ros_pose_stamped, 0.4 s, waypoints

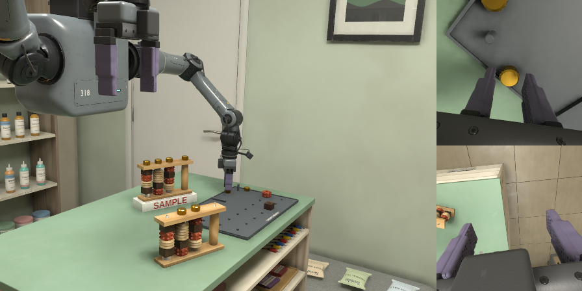R 511 -428 515, 0 0 -100, 0 -100 0, 94. L 247 592 38, 0 -1 -100, 49 -87 0, 36. Base. Camera 926 -976 563, -41 89 -20, 90 43 4
right_pose: {position: {x: 0.5108, y: -0.4282, z: 0.5151}, orientation: {x: 1.000, y: 0.000, z: 0.000, w: 0.000}}
right_gripper: {position: 0.0940}
left_pose: {position: {x: 0.2467, y: 0.5918, z: 0.0383}, orientation: {x: 0.967, y: 0.254, z: -0.003, w: 0.002}}
left_gripper: {position: 0.0362}
base: {forward: 0.0000, left: 0.0000, turn_left: 0.000}

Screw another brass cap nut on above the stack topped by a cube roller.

right_pose: {position: {x: 0.5106, y: -0.4282, z: 0.5150}, orientation: {x: 1.000, y: 0.000, z: 0.000, w: 0.000}}
left_pose: {position: {x: 0.2463, y: 0.5918, z: 0.0234}, orientation: {x: 0.967, y: 0.254, z: -0.002, w: 0.003}}
base: {forward: -0.0002, left: -0.0002, turn_left: 0.000}
